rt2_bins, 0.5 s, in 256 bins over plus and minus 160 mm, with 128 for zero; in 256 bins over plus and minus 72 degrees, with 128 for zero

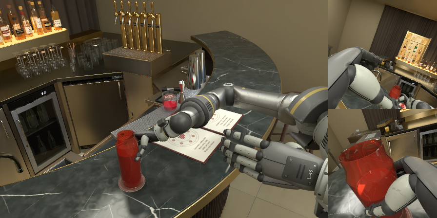R 639 -300 1231, 68 49 -55, 59 -81 1, 67, tips 13 2 105, 17 83 106, 3 81 106, -11 78 103, -24 79 90. L 426 72 1514, 3 -95 -32, -94 8 -32, 81, tips 13 10 103, 18 -89 104, 3 -89 105, -11 -90 102, -24 -88 86. Camera 638 391 1786, -16 -85 -50, -98 20 -5

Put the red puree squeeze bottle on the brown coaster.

0 128 128 127 128 128 128 35 126 96 134 128 137 126 128 140 129 128 133 128 128 128 128 128 128 128 128 128 128 0 128 128 128 128 128 128 128 128 128 128 128 128 128 128 128
